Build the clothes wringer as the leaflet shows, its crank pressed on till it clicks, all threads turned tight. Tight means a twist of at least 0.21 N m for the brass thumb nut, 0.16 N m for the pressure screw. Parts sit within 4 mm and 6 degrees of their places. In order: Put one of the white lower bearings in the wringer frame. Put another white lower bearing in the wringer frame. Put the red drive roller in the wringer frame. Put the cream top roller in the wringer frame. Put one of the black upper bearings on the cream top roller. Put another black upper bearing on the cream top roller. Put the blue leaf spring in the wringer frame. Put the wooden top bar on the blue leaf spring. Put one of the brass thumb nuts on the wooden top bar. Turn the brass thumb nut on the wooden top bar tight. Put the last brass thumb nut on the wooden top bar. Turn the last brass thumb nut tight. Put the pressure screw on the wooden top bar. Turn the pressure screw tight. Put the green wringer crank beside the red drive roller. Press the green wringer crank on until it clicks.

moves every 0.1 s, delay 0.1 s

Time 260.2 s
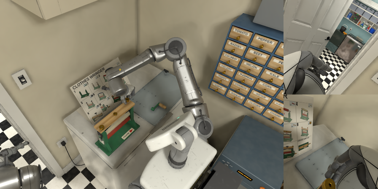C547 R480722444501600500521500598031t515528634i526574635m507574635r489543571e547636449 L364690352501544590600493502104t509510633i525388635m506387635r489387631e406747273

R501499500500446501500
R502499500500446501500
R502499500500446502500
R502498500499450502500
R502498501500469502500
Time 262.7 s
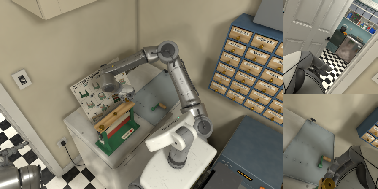C547 R480722444499600500592501538019t516533634i526568635m506569635r489545562e534643449 L364690352501544590600493503104t509510633i525388635m506387635r489387631e406747273

R502499500500554499500t499509498i499496499r500501498e493515507
R502499500500554500500t500511497i499495498r500502499
R502499500499554500500t500511497i499496499e510511512
R503499500499554501500t499510497
R503499500499554501500t500512497i499495499
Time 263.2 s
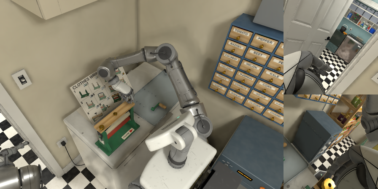C547 R480722444500600501581501441020t516532634i526568635m506569635r489547560e538648454 L364690352501544590600493502104t509510633i525388635m506387635r489387631e406747273

R503499500499554501500t500513496m500495498
R502499500499554500500t500513496e538508516
R502498500499554500500t499512496m501496498
R503499500499554501500t499512497
R503499499500554502500t499514496i499495498m500495498e552503507
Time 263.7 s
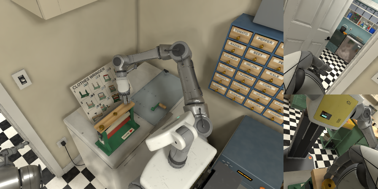C547 R480722444501600501493501400020t516532634i526568635m507569635r489547560e560650461 L364690352501544590600493502104t509510633i525388635m506387635r489387631e406747273

R503498499500554501500t500516495i498494498m500494498
R503498499499555501500t500518495i498494498m500493498e549502500
R502499499500554502500t500519494i499493498m500492497e544502498
R502498499500542502500t500520494i499492498e530499496
R502498499499520502500t500519494
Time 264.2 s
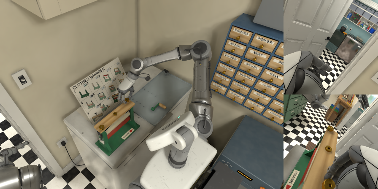C547 R480722444501600501414501448019t516533634i526568635m507569635r489547560e583649460 L364689352501544590600493502104t509510633i525388635m506387635r489387631e406747273

Rt500518494
Rt499516495i498493498
Rt499515496i499494498m500493497
Rt499508498i499497499m500496499
R501498499500499500500t500501500i501500500m500499500
R501498499500493500500t500499500m500501500
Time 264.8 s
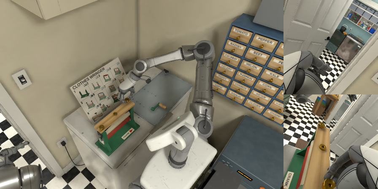C547 R480722444500600500412500452020t516532634i526568635m507569635r489547560e584649460 L364690352501544590600493502104t509510633i525388635m506387635r489387631e406747273

R501499499500484500500i500501500
R501499499500472500500m500501500
R501500500500458500500t500500499i499502500m500501500
R500500501500449500500t500497499i500504500m500504500
R500500500500446500500e449511506
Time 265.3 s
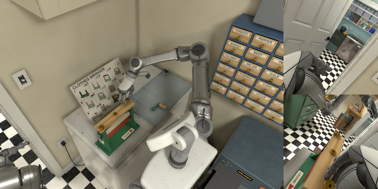C547 R481722444500600500448500414024t515530634i526570635m507571635r489547560e572657465 L364689352501544590600493503104t509510633i525388635m506387635r489387631e406747273

R500500499500446500500
R500499498500446499500t500499501i500502500r500498504
R501499499501446499500r500497507
R501499499501446499500r500497507e451501489
R501500499501447499500r500499506
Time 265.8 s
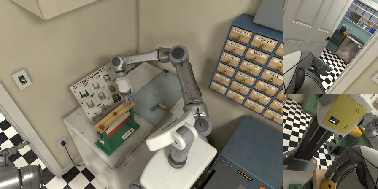C547 R480722444498600499546500411031t515527634i526574635m507574635r489544566e547659463 L364690352501544590600493503104t509510633i525388635m506387635r489387631e406747273

R501500499501446499500r500500504e462495485
R501499499502446499500r500500503e467479477
R501499499502446499500e474463469
R502498499502446500500e483466472
R502498499501446500500e492470476
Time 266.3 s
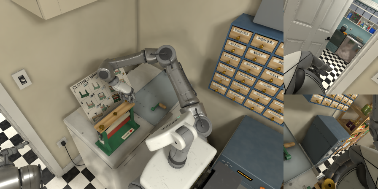C547 R480722444499600499600501493031t515527634i526574635m507574635r489543571e534647452 L364690352501544590600493503104t509510633i525388635m506387635r489387631e406747273

R502499501501447500500e500475481
R502499501501447500500
R502499501501446500500e517486497
R502498501501446501500
R502498500501446501500
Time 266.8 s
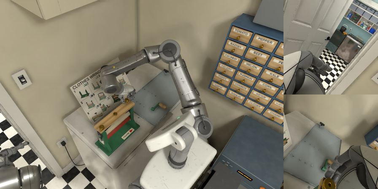C547 R480722444500600499558501581031t515528634i526574635m507574635r489543571e542637448 L364690352501544590600493502104t509510633i525388635m506387635r489387631e406747273

R502499500501446501500
R502499500501446501500
R502499500500446501500
R502499500500447501500
R502499500499446502500
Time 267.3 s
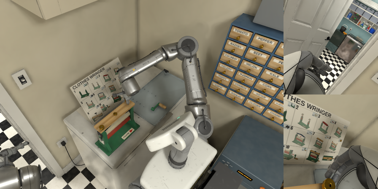C547 R480722444501600500461501592031t515528634i526574635m507574635r489543571e567642457 L364690352501544590600493502104t509510633i525388635m506387635r489387631e406747273

R502499500500458502500e544520512
R502499501500480502500
hold
R500499499
hold
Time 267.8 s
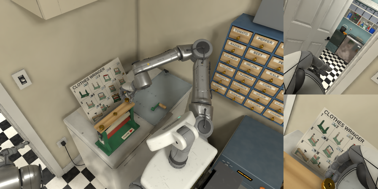C547 R480722444500600500422500563031t515528634i526574635m507574635r489543571e578647460 L364690352501544590600493502104t509510633i525388635m506387635r489387631e406747273

Rt501504500i500497500m500496500
R501499500500502500500t501505500i500495500m500495500
R501499500500508500500t501505500m500495500
R500499500500516500500t500504499i499498500m500498499
R500500499500528500500t501516495i499494498m500494497r500500498
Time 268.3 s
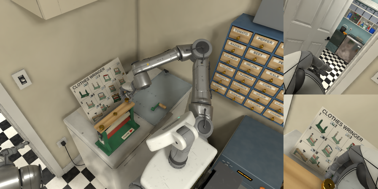C547 R480722444500600500428500570023t515531635i526570635m507570635r489543571e575646459 L364690352501544590600493502104t509510633i525388635m506387635r489387631e406747273

R500500499500542500500t502525491i498490496m499490495r500500497e454482487
R500499499501551500500t503526490i498489496m499489495r500500497
R499498500501554499500t503529489i498487496m499488495r500500497
R499499501501554499500t503531487i498486495m500487494r500500497e446493484
R500499501501554499500t503531487r500500497
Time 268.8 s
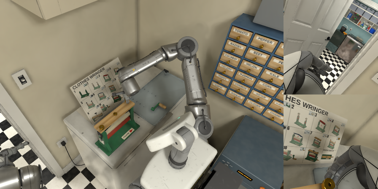C547 R480722444500600499505501600019t516533634i525569635m506568634r489543567e550639451 L364690352501544590600493503104t509510633i525388635m506387635r489387631e406747273

R500498501501554499500t503529488i498487496m500488495r500501497
R500498501500554499500t502527490i498488496m499489496r500501497e466509493
R501499501500554500500t502525491i499489497m499490496r500501497
R501498501501554500500t501522492i499489497m499491496r500501497
R501498502500554500500t501520493i499490497m500492497e487515505
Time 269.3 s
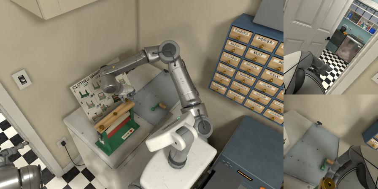C547 R480722443499600500588501548019t516534634i525569635m506568634r489545562e534643449 L364690352501544590600493503104t509510633i525388635m506387635r489387631e406747273

R502499502500554500500t500517494i499491497m500493497r500501499
R502499501500554500500t500516495i499492497r500502499
R502498501499554500500t500516495e510512512
R503498501499554500500t500518494i498491497m500492497
R503498501500554501500t501522492i498490497m500491496
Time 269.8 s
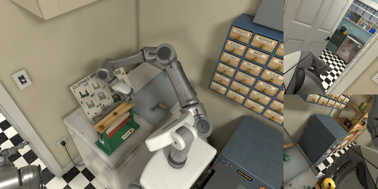C547 R480722444500600500587500450020t516533634i526569635m507568634r489547560e537649454 L364690352501544590600493502104t509510633i525388635m506387635r489387631e406747273

R503498500500554501500t501525491i498489497m499490496e532502513
R503498500499554501500t501526490i498488496m499489495e539505515
R503498500499554501500t502528490i498487496m499488496
R503498500499555501500t501527490m500489496
R503498499499554501500t501526490m500490496e551503507
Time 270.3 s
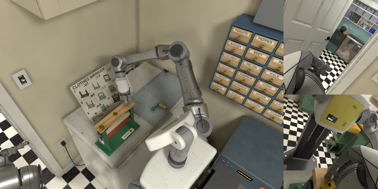C547 R480722444501600501503501400018t516533634i525569635m506567634r489547560e560650461 L364690352501544590600493502104t509510633i525388635m506387635r489387631e406747273

R503498499499554501500t501525491i499489496m500491496
R503498499500554501500t500523492i499490497m500492497e548501499
R503498498500554501500t500521493i499491497m500493497e543501497
R502498498499542502500t500520494i498492498e530501497
R501498498499520502500t500519494m500493497
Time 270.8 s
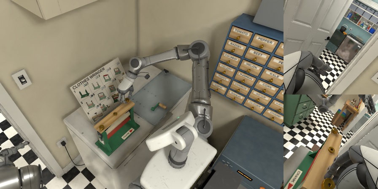C547 R480722445501600500417501444019t516533634i526568635m507568634r489547560e583649460 L364689352501544590600493502104t509510633i525388635m506387635r489387631e406747273

Rt500518494
Rt499518495i499492498m500493498
R501498498t499517495m500494498
R501499499500500500500t499518495i499493498
Rt499518495
Rt499518495
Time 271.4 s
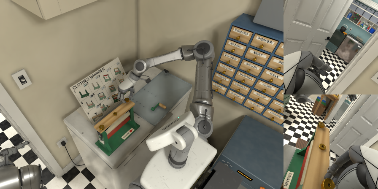C547 R480722445500600500412500452020t516532634i525569635m507568635r489547560e584649460 L364690352501544590600493502104t509510633i525388635m506387635r489387631e406747273

Rt499518494
Rt499511497i500496499m500496499
R501499498500499500500t500502500i500499500m500499500
R501498498501494501500t500499500i500501500m500501500
R501498498501486501500
R501499499500475500500t500500499i500501500m500501500
R501500500500460500500i500502500m500501500
R500500500500450500500t500497500i500504500m500504500
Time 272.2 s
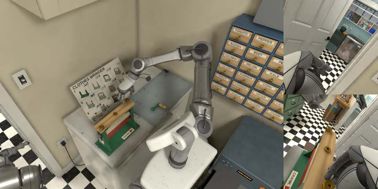C547 R480722444500600501430500428023t515530634i525570635m507569635r489547560e577655464 L364689352501544590600493503104t509510633i525388635m506387635r489387631e406747273

R500500500499447499500m500504499e450512507
R501500499500446499500i500502500
R501499499500446500500m500501500r500498504
R501499499500446499500m500501501r500497507
R500499499501446499500r500497507e449501489
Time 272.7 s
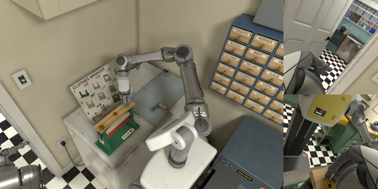C547 R480722444498600499524500403030t515527634i525574635m507574635r489546562e552660465 L364690352501544590600493503104t509510633i525388635m506387635r489387631e406747273

R500500499501447499500r500499506
R501500499502447499500r500500504
R501499499502446499500r500500503e467483479
R501499499502446500500e473463469
R502498499502446500500i500501500e482463470
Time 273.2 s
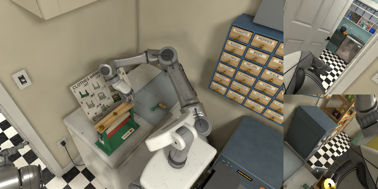C547 R480722444499600499595501469031t515527634i525574635m507574635r489544570e535652455 L364690352501544590600493503104t509510633i525388635m506387635r489387631e406747273

R502498500502446500500r500500501e490467473
R502499501501447500500e498474480
R502499501501446500500
R502499501501446500500
R502498501501446500500e523488501
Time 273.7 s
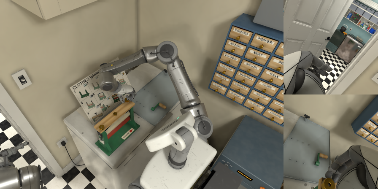C547 R480722444500600499576501565031t515527634i525574635m507574635r489544571e538639448 L364690352501544590600493502104t509510633i525388635m506387635r489387631e406747273

R502498500501447501500
R502498499501447501500
R502499500500446501500
R502499501500446501500
R502499501500446502500
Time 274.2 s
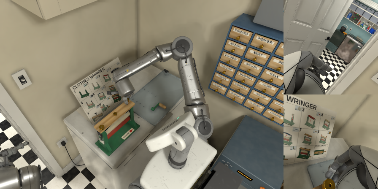C547 R480722444501600499484501599031t515527634i525574635m507574635r489544572e559639454 L364690352501544590600493502104t509510633i525388635m506387635r489387631e406747273

R502499500500446502500
R502499500500455502500
R502499500500476502500e526512506
R501499500499492502500
hold
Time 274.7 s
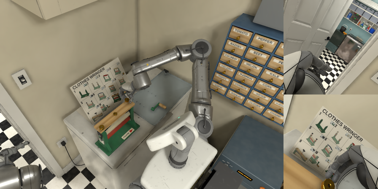C547 R480722444500600501423500564031t515527634i525574635m507574635r489544572e578647460 L364689353501544590600493502104t509510633i525388635m506387635r489387631e406747273

hold
R502499499500502500500t501503500i500498500m500497500
R502499500500504500500t501506500i500496500m500495500
R501499500500511500500i500496500m500495500
R501500499500521500500i500496500m500496500
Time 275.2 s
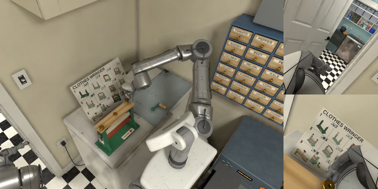C547 R480722444500600500426500567025t515531634i525572635m507571635r489544572e576646459 L364690352501544590600493502104t509510633i525388635m506387635r489387631e406747273

R500500499500536500500t500504499i500499500m500499499e461483490
R500499499500548500500t501513496i499495499m500495498r500500497
R500499499501553499500t502523492i499491497m500491496
R499499500501554499500t502523492i499490497r500500497e443490482
R499499500501554499500t502523492i499489497m499490496r500500497
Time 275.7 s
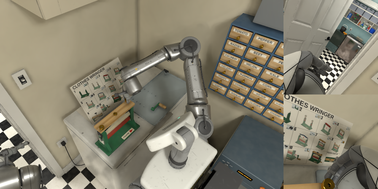C547 R480722444499600499495501600019t516533634i525569635m507568635r489544569e552639452 L364690352501544590600493503104t509510633i525388635m506387635r489387631e406747273

R500498500501554499500t502522492r500500497
R500498501501554499500t502521493i498490497r500500497e462507492
R500499501500554500500t501520494m500491497r500500497
R501498501500554500500t501518494i499492497m500493497r500501497
R501498501500554500500t501516495r500501497e484514502
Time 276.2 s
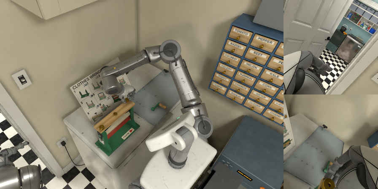C547 R480722443499600500583501556019t516534634i525569635m506568635r489544564e535643449 L364690352501544590600493503104t509510633i525388635m506387635r489387631e406747273

R501499501500554500500t501514496i499493498m500494498r500501497
R502498501500554500500t500513496i499494498r500501498
R502498502499554500500t500513496i499493498e505513512
R502498501499554500500t500513496r500502499
R502498501500554500500t500513496i499494498
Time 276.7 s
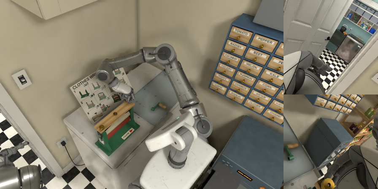C547 R479722444500600500591500459019t516533634i526569635m507568635r489546561e536649454 L364690352501544590600493503104t509510633i525388635m506387635r489387631e406747273

R503498501500554501500t500513497m500495498e528504513
R503498500500555501500t500513497
R503498500499555501500t500514496e543507516
R503498500499554501500t500514496i499495499
R503498500499554501500t500513496
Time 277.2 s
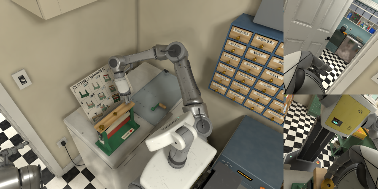C547 R480722444501600501513501401019t516532634i525569635m507567635r489547560e557650461 L364690352501544590600493502104t509510633i525388635m506387635r489387631e406747273

R503498499499555501500t500512496e552503505
R503498499500554501500t500512497i500496499m500496498
R503499499500554501500t500512497e546500498
R502498498500550502500t500514496i499495499m500495498e538502498
R502498498499532502500t500514496
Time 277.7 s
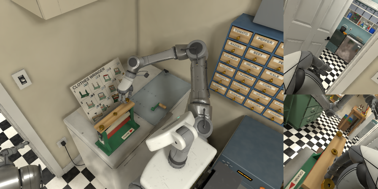C547 R480722444501600501422502437020t516532634i526569635m507567635r489547560e582649460 L364690352501544590600493502104t509510633i525388635m506387635r489387631e406747273

Rt500514496
R501498498t500513496
Rt500513496
R501499499t500512496m500496498
Rt500512497i500496499
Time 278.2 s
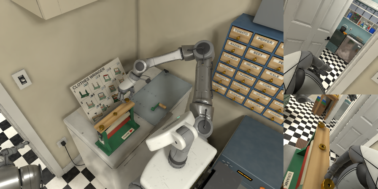C547 R480722444500600500412500452020t516532634i525569635m507567635r489547560e584649460 L364690353501544590600493502104t509510633i525388635m506387635r489387631e406747273

Rt500512497
Rt500512497
Rt500511497
R501498498t500504499i500498500m500498500
R501498498500498500500t500499500i500501500m500501500
R502498498500490500500
R502498498500481500500i500501500m500501500
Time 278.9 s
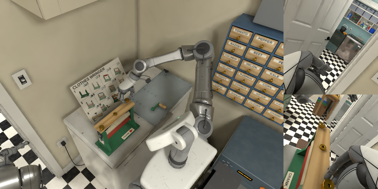C547 R480722444500600500416500446023t515530634i526570635m507569635r489547560e583650461 L364690352501544590600493502104t509510633i525388635m506387635r489387631e406747273

R501499499500467500500t500500499i500501500m500501500
R500500500500454500500t500498500i500503500m500502500
R500501501500448500500t499496500i500503500m500503499
R500500500500447500500e449510504
R501499499500447500500t500498500m500502500r500499503
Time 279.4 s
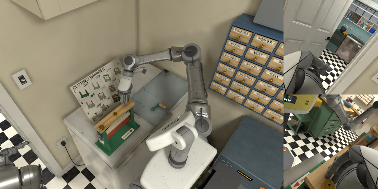C547 R480722444499600500483500402029t515527634i526573635m507572634r489547560e565658465 L364690353501544590600493503104t509510633i525388635m506387635r489387631e406747273

R501499499500446499500i500501500m500502501r500497507
R501500499501446499500r500497507
R500500499501446499500r500498507e452500488
R501500499501446499500
R501499499502446499500r500500503e464491483
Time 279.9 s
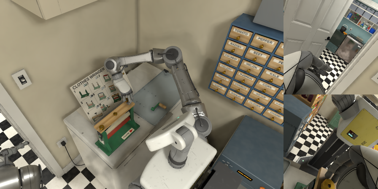C547 R480722444499600498575500434031t515527634i526574635m507574635r489544570e542659462 L364690352501544590600493503104t509510633i525388635m506387635r489387631e406747273

R501499499502447500500e470473475
R501499499502447500500r500500501e477462469
R502498500502446500500e485465471
R502498500502446500500e494471476
R502499501502447500500
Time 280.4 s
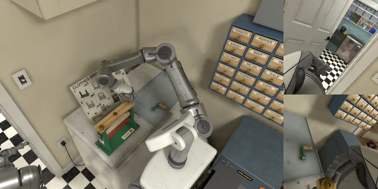C547 R480722443499600499596501530031t515527634i526574635m507574635r489544571e534643448 L364690352501544590600493502104t509510633i525388635m506387635r489387631e406747273

R502499502502446500500e512483493
R502498501501446501500
R502498500501446501500
R502499500501447501500
R502499500500447501500
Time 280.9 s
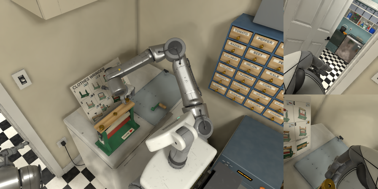C547 R480722444501600500525500597031t515527634i526574635m507574635r489544571e546638450 L364690352501544590600493502104t509510633i525388635m506387635r489387631e406747273

R502499500500446501500
R502499501500446501500
R502499500500446502500e556518517
R502499500500448502500
R502498500500465502500
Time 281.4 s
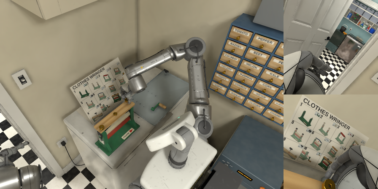C547 R480722444501600501431501572031t515527634i526574635m507574635r489544571e574645459 L364690352501544590600493502104t509510633i525388635m506387635r489387631e406747273

R502498501499486502500
hold
hold
hold
hold
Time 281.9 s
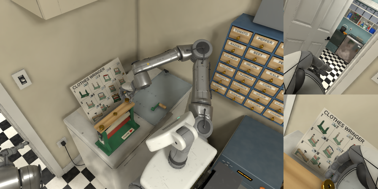C547 R480722444500600500423500563031t515527634i526574635m507574635r489544571e578648460 L364690352501544590600493502104t509510633i525388635m506387635r489387631e406747273

R501500500500501500500t500503500i500497500m500497500
R501500499500503500500t501505500i500495500m500495500
R501499499500511500500i500495500m500495500
R501499499500522500500t501504500m500496500
R501499499500536500500t501510497i499495498m500495498r500500499e461482489
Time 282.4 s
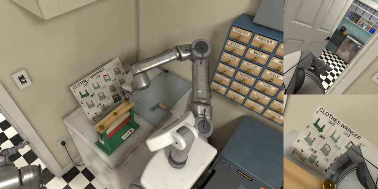C547 R480722444500600499435500576023t515531634i526570636m507569636r489544571e574645459 L364690352501544590600493503104t509510633i525388635m506387635r489387631e406747273

R501499499501548500500t502524492i498488496m499489495r500500497
R500499499501553499500t503533487i497484494m499486493
R500499500501554499500t503529488r500500497e444491483
R500499500501554499500t503529489i498484495m500487495r500500497
R500499500501554499500t502526490i498485496m500489496r500500497
